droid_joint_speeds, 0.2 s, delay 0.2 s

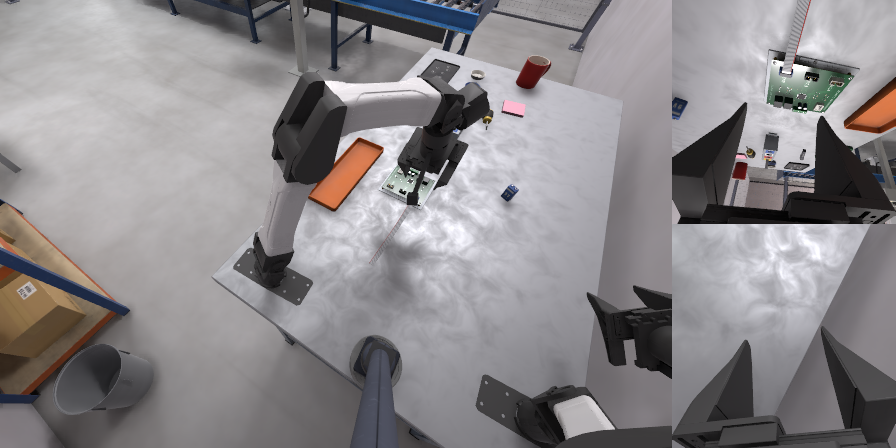R joints -40 -37 145 45 56 109, 306 -338 132, 64 19 -74, 53 -81 26, 75. L joints 34 22 81 56 102 27, 420 77 113, 41 -2 -91, 8 100 1, 75. Camera -98 34 633, 48 27 -83, 48 -87 0

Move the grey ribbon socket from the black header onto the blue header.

done
